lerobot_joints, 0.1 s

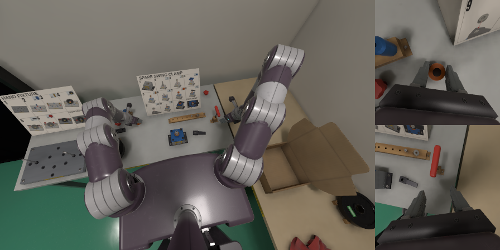R joints 36 57 -1 127 -49 -24 173, 388 -340 172, 35 12 -93, 34 -94 0, 60. L joints 14 84 9 65 81 18 57, 573 242 34, 36 -23 -91, -52 -85 1, 41. Torso joints 943. Base. Camera 6 -13 939, 45 -9 -89, -20 -98 0
{"right_j1.pos": 35.9, "right_j2.pos": 56.9, "right_j3.pos": -0.7, "right_j4.pos": 126.8, "right_j5.pos": -49.5, "right_j6.pos": -23.9, "right_j7.pos": 173.0, "right_grip.pos": 64, "left_j1.pos": 13.6, "left_j2.pos": 84.3, "left_j3.pos": 9.2, "left_j4.pos": 65.5, "left_j5.pos": 80.9, "left_j6.pos": 18.0, "left_j7.pos": 57.3, "left_grip.pos": 44, "t1.pos": 942.8, "forward.pos": 0.0, "left.pos": 0.0, "turn_left.pos": 0.0}

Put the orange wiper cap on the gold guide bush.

{"right_j1.pos": 35.9, "right_j2.pos": 56.9, "right_j3.pos": -0.7, "right_j4.pos": 126.9, "right_j5.pos": -49.5, "right_j6.pos": -23.9, "right_j7.pos": 173.0, "right_grip.pos": 64, "left_j1.pos": 13.7, "left_j2.pos": 81.0, "left_j3.pos": 9.9, "left_j4.pos": 68.3, "left_j5.pos": 80.9, "left_j6.pos": 18.1, "left_j7.pos": 57.3, "left_grip.pos": 33, "t1.pos": 942.7, "forward.pos": 0.0, "left.pos": -0.2, "turn_left.pos": 0.0}
